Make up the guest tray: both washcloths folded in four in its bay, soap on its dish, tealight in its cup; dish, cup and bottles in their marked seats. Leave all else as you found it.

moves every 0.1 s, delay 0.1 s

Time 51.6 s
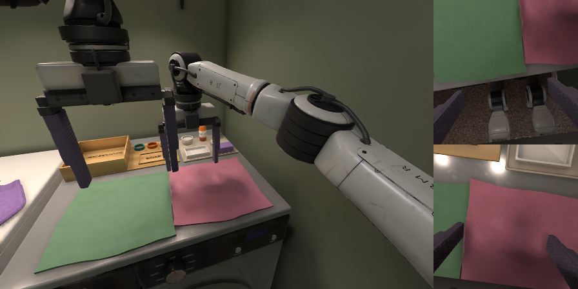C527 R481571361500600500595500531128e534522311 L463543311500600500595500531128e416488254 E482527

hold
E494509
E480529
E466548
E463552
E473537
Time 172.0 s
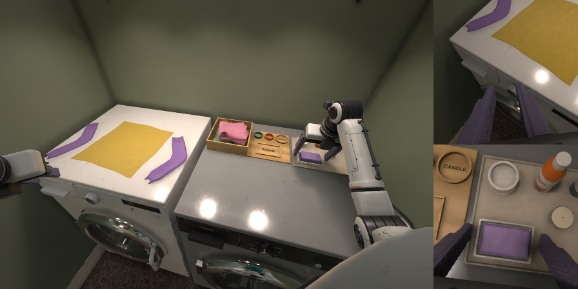C540 R592620380509593535597500475104e586594291 L388587326469574559589500546032e374530220 E473540

R499508499
hold
R500501500
hold
hold
R500500500500500500471
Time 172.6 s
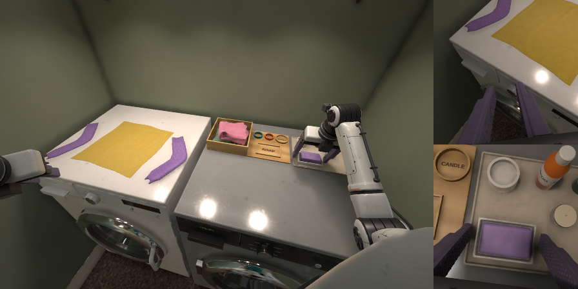C540 R592623380509593535597500474104e586595290 L388587327469574559589500546032e374530220 E473540

hold
hold
hold
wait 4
R499495501
R496485501
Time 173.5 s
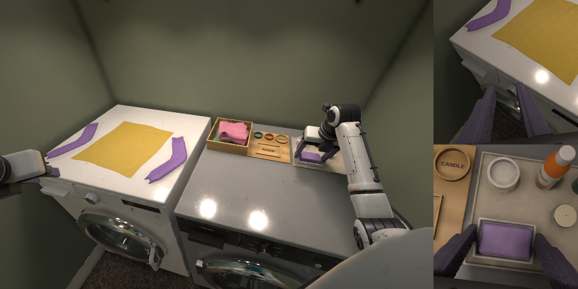C540 R591623379509593535597500474089e586595290 L388587326469574559589500546032e374530220 E473540

R487482505
R473489511
R463497516
R459500518
R458500518
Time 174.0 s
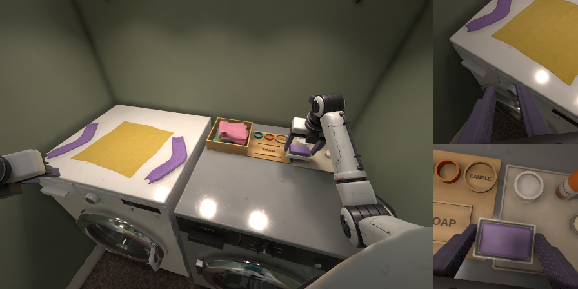C540 R579618385509593534597500474089e581592296 L388587326469574559589500546032e374530220 E473540

R458501517
R458500517
R458500518
R468500514
R485499506
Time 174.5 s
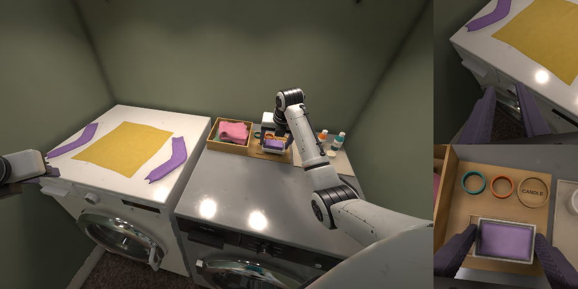C540 R556618394509593534597500474089e567589305 L388587326469574559589500546032e374530220 E473540

R497499501
hold
R500500500500499500500
hold
hold
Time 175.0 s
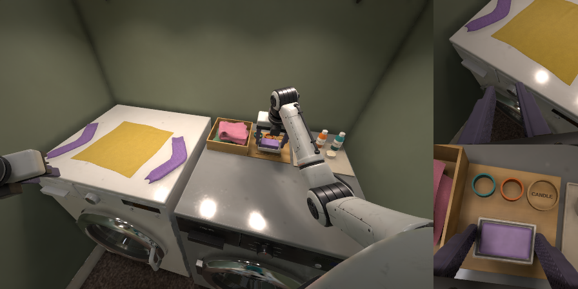C540 R554618395509593535597500475089e564588306 L388587326469574559589500546032e374530220 E473540

hold
R501504499
R501508498500501500500
R501509498
R500507499
R500505500
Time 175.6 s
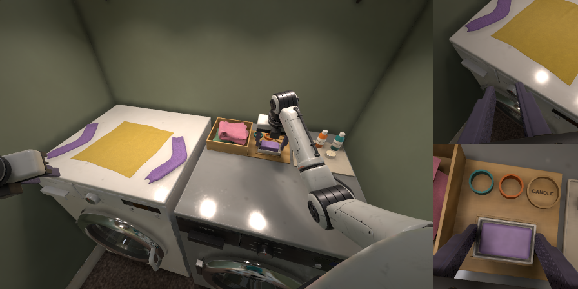C540 R555621395509593535597500474089e565589305 L388587326469574559589500546032e374530220 E473540

hold
hold
hold
R500500500500500500511
hold
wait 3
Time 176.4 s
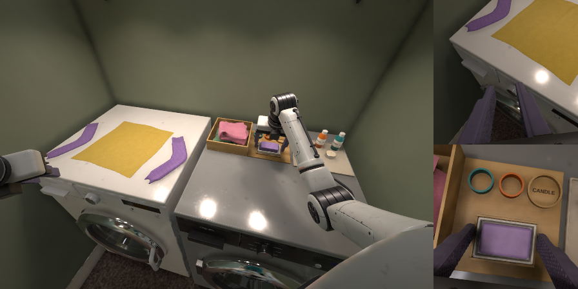C540 R555622395509593535597500474100e565590305 L388587326469574559589500546032e374530220 E473540

hold
R499491496
R499477491
R508472488
R523479488500501500500
R537490491
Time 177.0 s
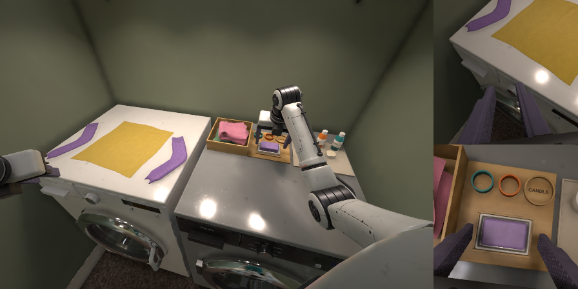C540 R556614392509593535597500474100e566589305 L388587327469574559589500546032e374530220 E473540

R544498493499502500500
R548502494
R548504494500502500500
R548504494500502500500
R548503494500502500500
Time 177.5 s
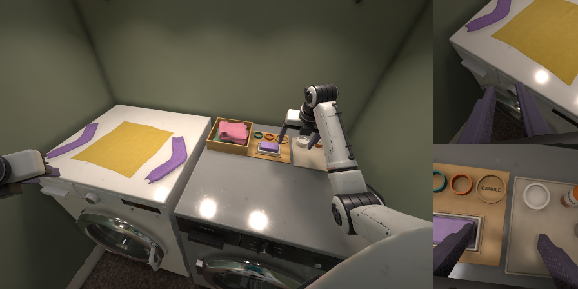C540 R582613387510593534596501471100e581589300 L388587327469574560589500546032e374530220 E473540

R548503495500502499500
R548503495500502499500
R548503494500502500500
R547503494500502500500
R537502496500502499500
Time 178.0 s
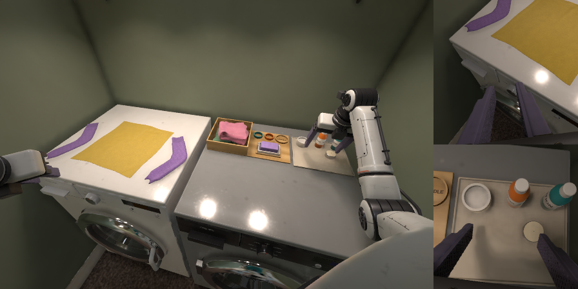C540 R605614385511593534595501468100e590587296 L388587326469574560589500546032e374530220 E473540

R517501498
hold
R500500500
hold
R501505501500500500460
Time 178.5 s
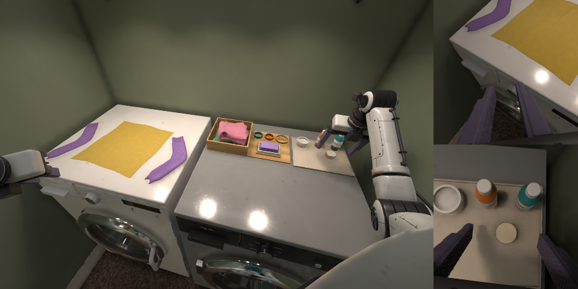C540 R615615383512593534594500467100e594586295 L388587326469574559589500546032e374530220 E473540

R501513504500500500460
R501518506500500500460
R501516506500500500465
R501511504
R500505501
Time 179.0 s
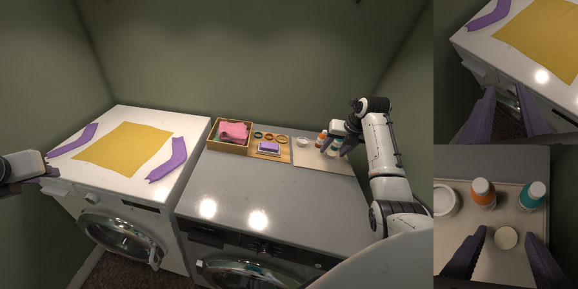C540 R616621385512593534594500466060e593587295 L388587326469574559589500546032e374530220 E473540

hold
hold
hold
hold
hold
R500500500500500500460
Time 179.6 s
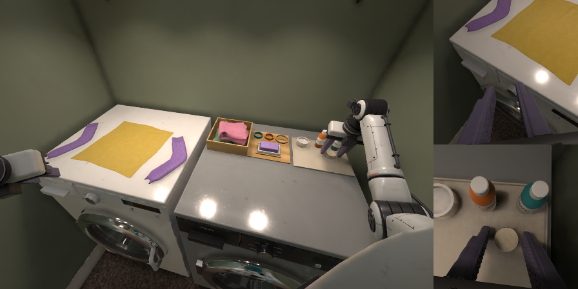C540 R616623386512593534594500466050e592587295 L388587327469574559589500546032e374530220 E473540

R500500500500500500460
R500500500500500500490
R500500500500500500490
R497494500500500500490
R492483498
R479481497500499500500
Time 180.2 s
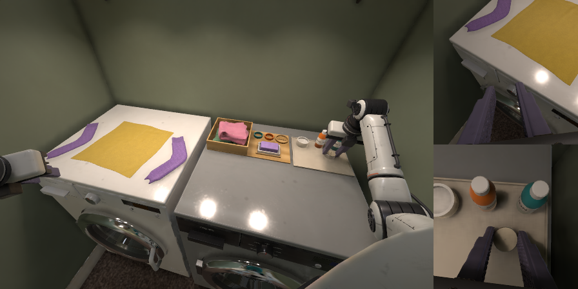C540 R615622386512593534594500467036e592587295 L388587326469574559589500546032e374530220 E473540

R462488497500497500500
R454494507500496500500
R457494524500496500500
R470494540499496501500
R488495550500496501500
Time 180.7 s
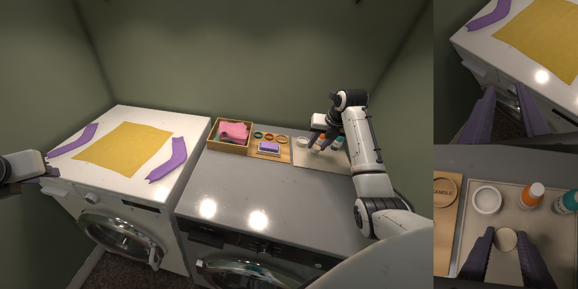C540 R597615389511593534596500471036e586587300 L388587327469574559589500546032e374530220 E473540

R500496542
R502498520
R501499505
hold
hold
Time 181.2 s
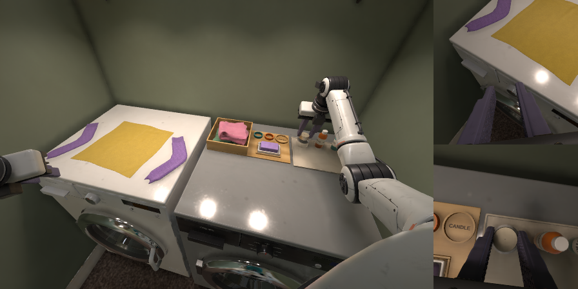C540 R594614405509593535597500475036e581576311 L388587327469574560589500546032e374530220 E473540

hold
R501505499
R501509499
R501510499
R501509499
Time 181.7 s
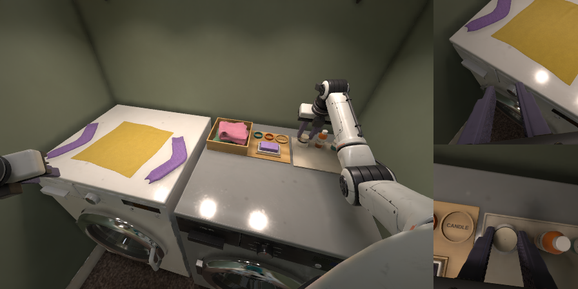C540 R594616405509593535597500475036e581577311 L388587326469574559589500546032e374530220 E473540

R500506500
hold
hold
hold
R500500500500499500528
hold
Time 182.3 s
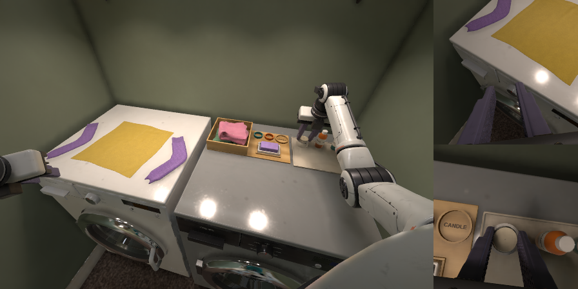C540 R594618405509593535597500475036e581578310 L388587326469574559589500546032e374530220 E473540

R500500500500500500500
hold
hold
hold
hold
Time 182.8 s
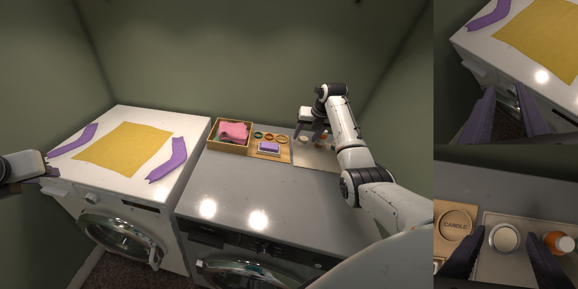C540 R594618405509593535597500475064e581578310 L388587327469574559589500546032e374530220 E473540

hold
R500503500
R499509500
R499511500
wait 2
R500500500
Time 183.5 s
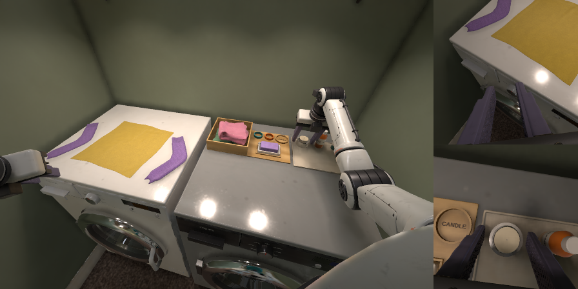C540 R594621405509593535597500475064e581579309 L388587326469574559589500546032e374530220 E473540

hold
R500500500500500500475
hold
hold
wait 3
R497496501500499500500
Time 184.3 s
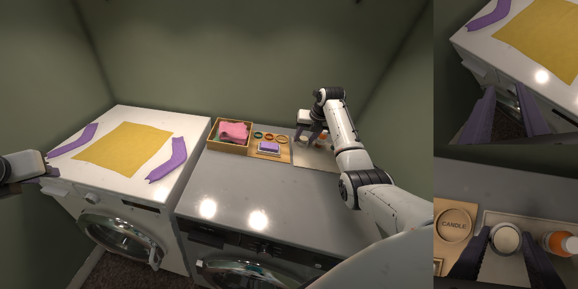C540 R594621405509593535597500475049e581579309 L388587327469574559589500546032e374530220 E473540

R492489503500498500500
R482487507500495500500
R470491512500491500500 L500500500
R462496515500489500500
R459497516500488500500
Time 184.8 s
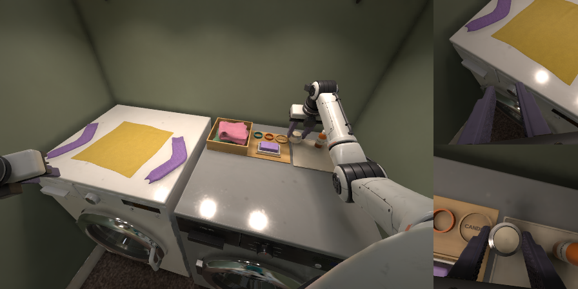C540 R584617409505593535599500485049e577576312 L388587327469574559589500546032e374530220 E473540

R469497512501491500500
R485498506501496500500
hold
hold
hold
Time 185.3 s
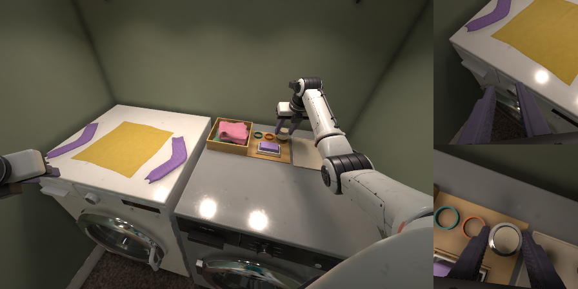C540 R573617413502593536600500495049e571573316 L388587327469574559589500546032e374530220 E473540

hold
R501504499
R501508499
R500510499
R500509500
R500505500
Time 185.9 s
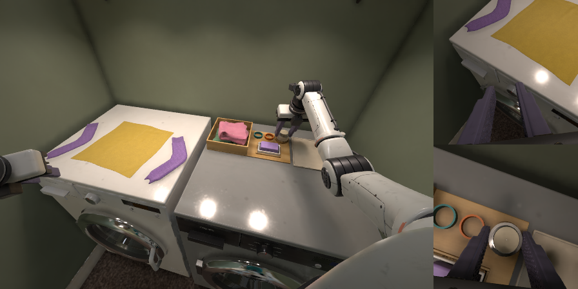C540 R573619413502593536600500495049e572575315 L388587327469574559589500546032e374530220 E473540

hold
hold
R500500500500500500511
hold
hold
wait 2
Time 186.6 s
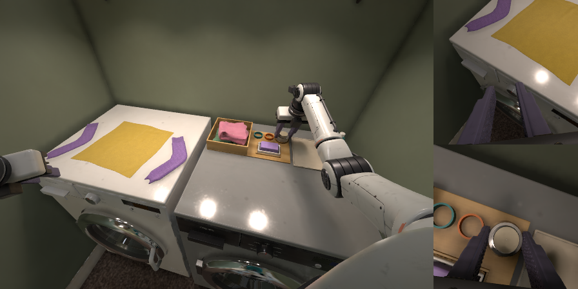C540 R574621413502593536600500495051e572575315 L388587327469574559589500546032e374530220 E473540

hold
R500498499
R500485494
R502472489
R513470486500503500500
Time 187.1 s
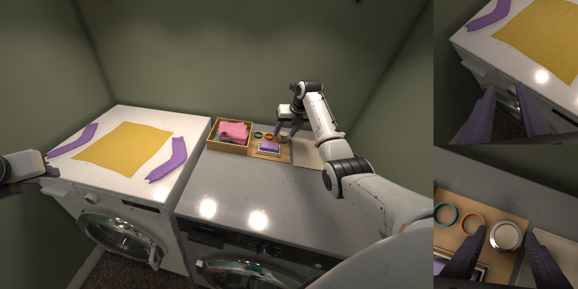C540 R574616411502593536600500495060e572575315 L388587327469574559589500546032e374530220 E473540

R526476485499506500500
R537483485499507500500
R543487486499508500500
R544490486499509500500
R544490487500510500500
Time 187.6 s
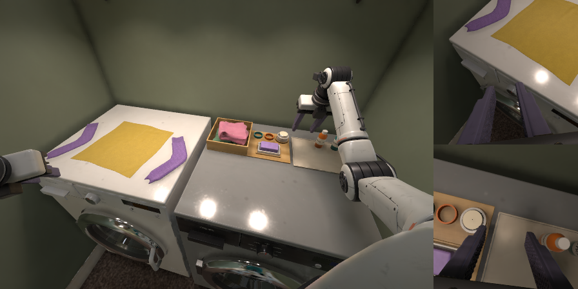C540 R591605403506593535599500483060e581575312 L388587327469574560589500546032e374530220 E473540

R545490487500510500500
R542490487500509500500
R526494492
hold
R500500500
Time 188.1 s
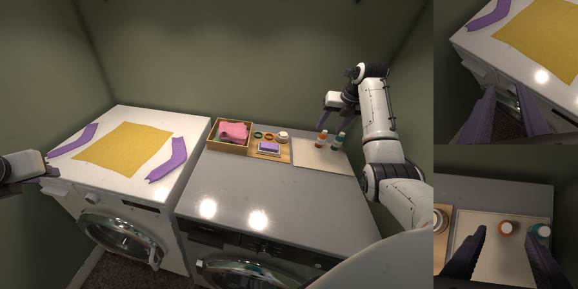C540 R610601398510593535595501470060e590573309 L388587327469574560589500546032e374530220 E473540

hold
R500502500500500500486
R501512504
R501522508
R501523508
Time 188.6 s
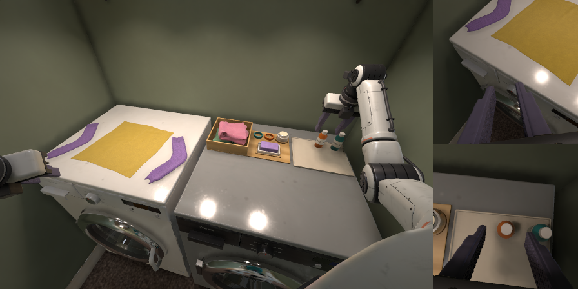C540 R610604399510593534595500470060e590573309 L388587327469574560589500546032e374530220 E473540

R502518507
R502515506
R502514505
R501509503
hold
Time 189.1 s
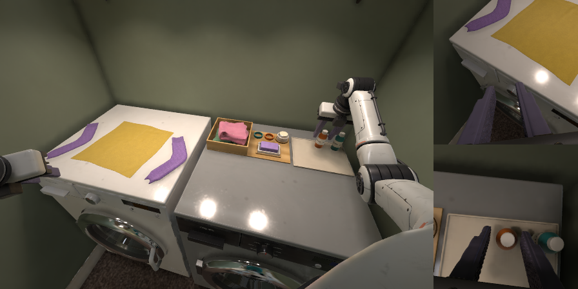C540 R611614402510593534595500470046e588574309 L388587327469574559589500546032e374530220 E473540

hold
R500500500500500500460
R500500500500500500460
R500500500500500500460
hold
R500500500500500500490
R500500500500500500490
